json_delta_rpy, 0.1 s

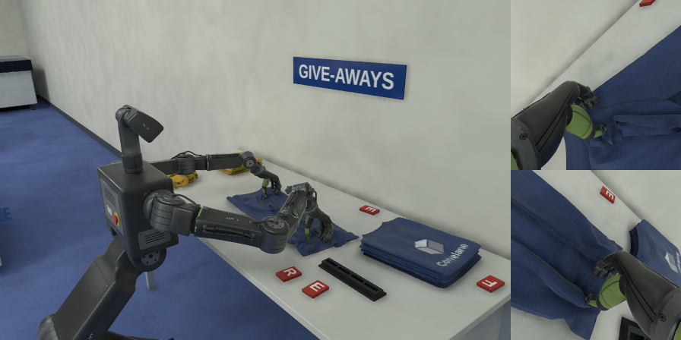R 607 -249 34, -15 2 -99, 99 -7 -15, 41, tips 15 19 124, 21 75 126, 4 75 125, -13 75 122, -28 77 109. L 732 196 32, 3 -2 -100, -100 9 -3, 41, tips 14 -19 124, 21 -75 125, 4 -75 125, -12 -75 121, -28 -77 109. Base. Camera -373 -1313 828, 53 78 -34, 82 -57 -3

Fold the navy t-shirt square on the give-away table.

{"right": {"position": {"x": 0.6, "y": -0.8, "z": 8.1}, "rotation": {"roll": -0.2, "pitch": -1.1, "yaw": 1.5}, "grip": 0.47}, "left": {"position": {"x": -1.0, "y": -2.0, "z": 7.1}, "rotation": {"roll": 0.3, "pitch": 0.1, "yaw": -1.5}, "grip": 0.46}}
